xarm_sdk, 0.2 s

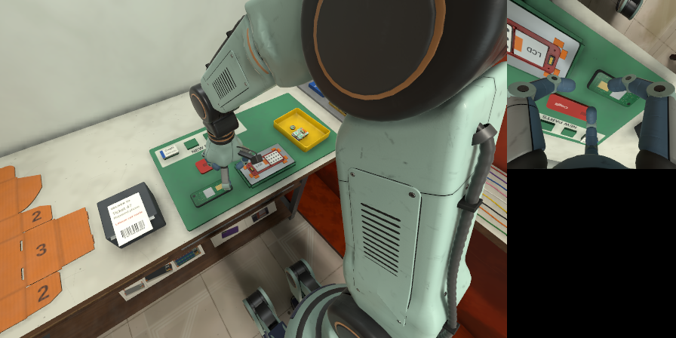R 395 34 859, 0 -1 -100, 0 100 -1, 52, tips 0 -34 134, 30 17 135, -30 17 135. Base. Camera 46 171 1384, 50 -32 -81, -53 -84 0
arm.set_servo_cartesian([394.6, 33.9, 859.1, -179.4, 0.2, -179.8])
arm.set_gripper_position(311)
arm.move_thumb(0.0, -33.9, 134.4)
arm.move_index(29.6, 16.9, 134.8)
arm.move_middle(-29.6, 16.9, 135.0)
base.move(0.0, 0.0, 0.0)

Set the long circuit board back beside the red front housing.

arm.set_servo_cartesian([394.9, 58.9, 848.1, -180.1, 0.0, -179.4])
arm.move_thumb(0.0, -33.8, 134.4)
arm.move_index(29.4, 16.6, 134.7)
arm.move_middle(-29.0, 17.6, 134.7)
base.move(-0.1, 0.0, 0.0)
